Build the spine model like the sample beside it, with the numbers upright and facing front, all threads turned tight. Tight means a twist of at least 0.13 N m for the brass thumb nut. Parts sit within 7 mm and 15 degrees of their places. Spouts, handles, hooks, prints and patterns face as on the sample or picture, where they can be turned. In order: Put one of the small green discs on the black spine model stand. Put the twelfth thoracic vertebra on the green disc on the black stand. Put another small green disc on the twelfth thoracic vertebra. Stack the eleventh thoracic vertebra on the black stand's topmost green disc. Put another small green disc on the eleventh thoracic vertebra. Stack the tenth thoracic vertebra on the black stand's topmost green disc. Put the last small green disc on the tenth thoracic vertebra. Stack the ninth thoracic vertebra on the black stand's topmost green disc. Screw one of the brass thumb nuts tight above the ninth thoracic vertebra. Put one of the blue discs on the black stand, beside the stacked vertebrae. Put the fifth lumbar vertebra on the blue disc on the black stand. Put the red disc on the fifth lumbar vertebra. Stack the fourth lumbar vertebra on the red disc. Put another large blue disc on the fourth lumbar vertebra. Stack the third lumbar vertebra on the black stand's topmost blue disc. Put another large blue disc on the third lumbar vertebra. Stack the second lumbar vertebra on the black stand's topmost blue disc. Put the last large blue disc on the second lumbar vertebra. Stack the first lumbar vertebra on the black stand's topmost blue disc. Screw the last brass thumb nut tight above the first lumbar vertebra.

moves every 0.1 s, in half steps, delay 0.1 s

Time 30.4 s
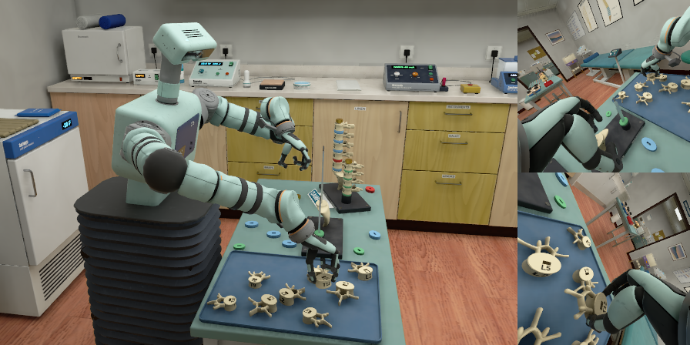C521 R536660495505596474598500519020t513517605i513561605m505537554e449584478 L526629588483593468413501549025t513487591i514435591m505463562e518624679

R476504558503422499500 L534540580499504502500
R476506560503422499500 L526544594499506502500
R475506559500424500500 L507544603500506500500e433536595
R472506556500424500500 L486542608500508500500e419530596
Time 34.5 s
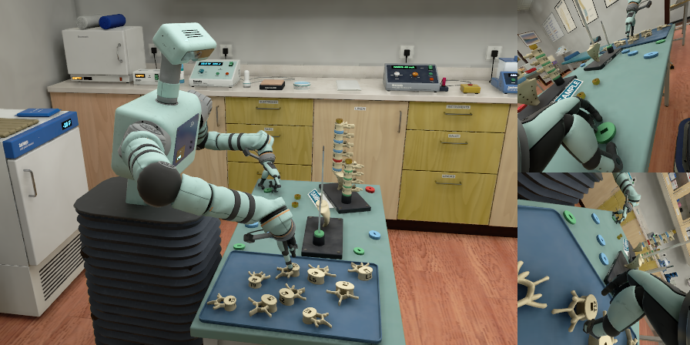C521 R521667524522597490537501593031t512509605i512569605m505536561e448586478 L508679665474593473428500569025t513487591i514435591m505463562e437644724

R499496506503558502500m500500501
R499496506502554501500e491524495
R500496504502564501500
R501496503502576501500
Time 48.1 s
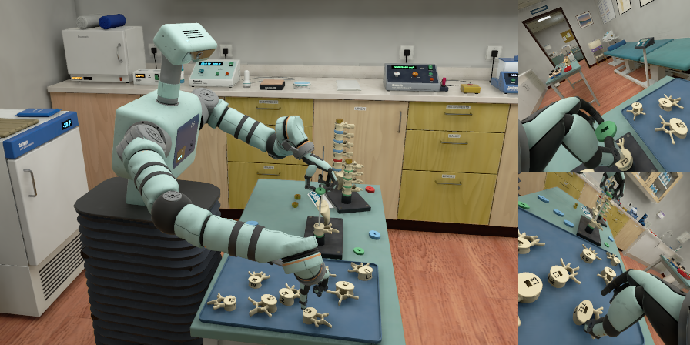C521 R529662475490599510568500574030t512510604i513569605m505536562e453609480 L543635558493593463402500518014t514479590i514442591m505462552e516627646

hold
L496498502
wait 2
R497496505
L497496505
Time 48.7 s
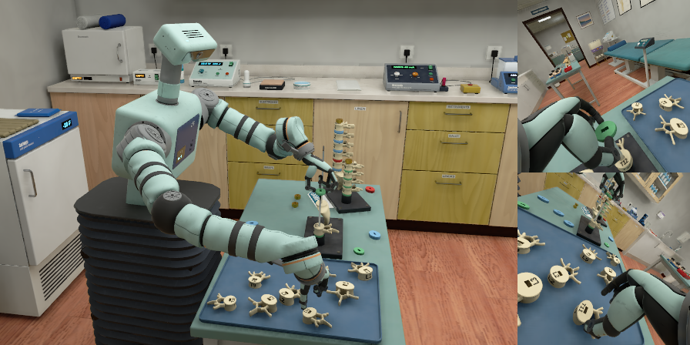C521 R529663476490599510568500574030t512510604i513569605m505536562e453609480 L543635558493593463402500518014t514479590i514442591m505462552e516628646

R497494505
hold
hold
L499498502
L498500503500498500500
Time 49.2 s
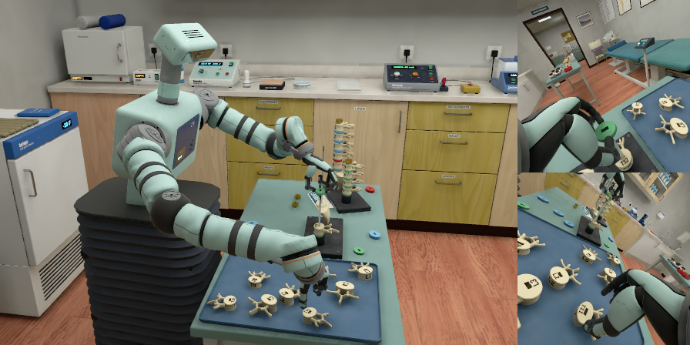C521 R529662476490599510568500574030t512510604i513569605m505536562e452609480 L543635559493593463402500518014t514479590i514442591m505462552e516628646

L500502504497496501500
L500504504496498500500
L500506504
L498508503
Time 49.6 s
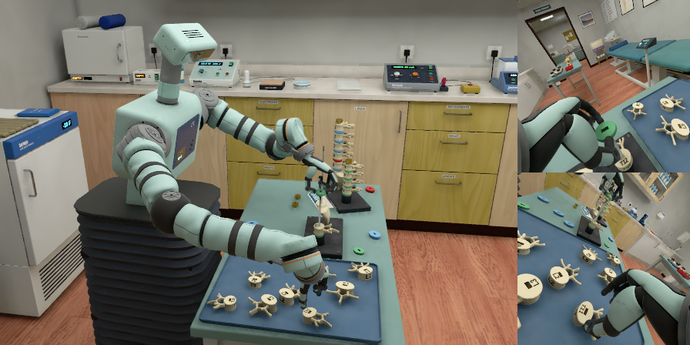C521 R529662476490599510568500574030t512510604i513569605m505536562e452609480 L543636559494592461401500516014t514479590i514442591m505462552e516629647

L498508503
L499506502
L499506502
L496506502
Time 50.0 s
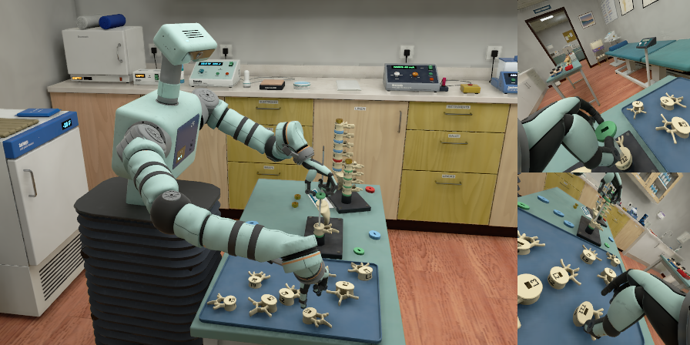C521 R529662476490599510568500574030t512510604i513569605m505536562e452609480 L543638559494592461401500517014t514479590i514442591m505462552e515630648

L498506503
L498506503
L499506502
L499506502
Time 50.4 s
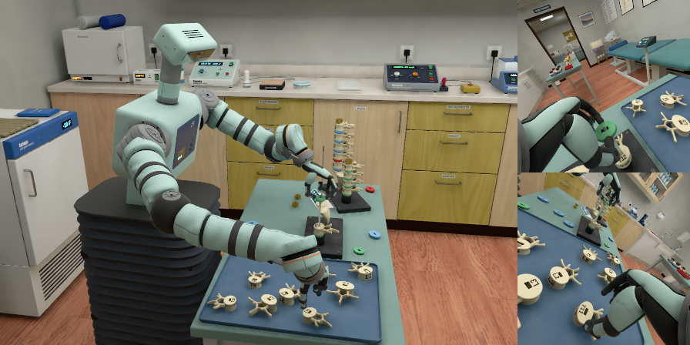C521 R529662476490599510568500574030t512510604i513569605m505536562e452609480 L543641559494592461401500516014t514479590i514442591m505462552e515631648

L498506503
L498504503
hold
hold
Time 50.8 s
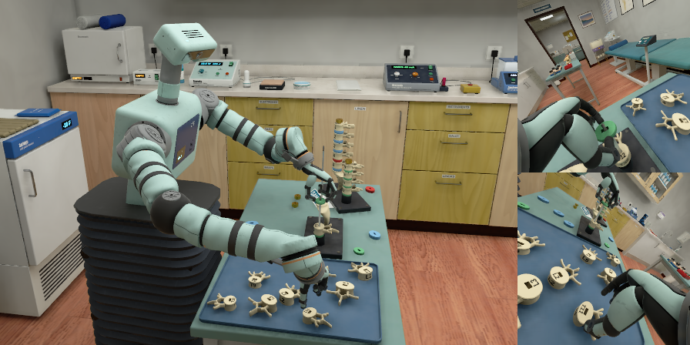C521 R529662476490599510568500574030t512510604i513569605m505536562e452609480 L543642559494592461401500516014t514479590i514442591m505462552e514632649

hold
R498508503 L497510501
R495522504 L497526501
R494532506500498500500 L498546503
